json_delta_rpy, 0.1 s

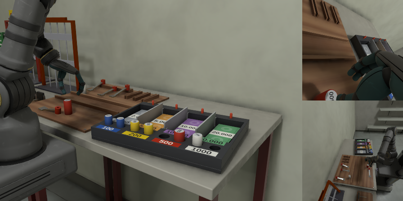R 320 104 84, 1 -1 -100, 61 -80 1, 37, tips 12 15 104, 18 64 105, 3 65 105. Base. Camera -234 -670 324, 76 59 -29, 61 -79 -1

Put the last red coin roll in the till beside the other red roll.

{"arm": {"position": {"x": -1.6, "y": 1.6, "z": -1.4}}}
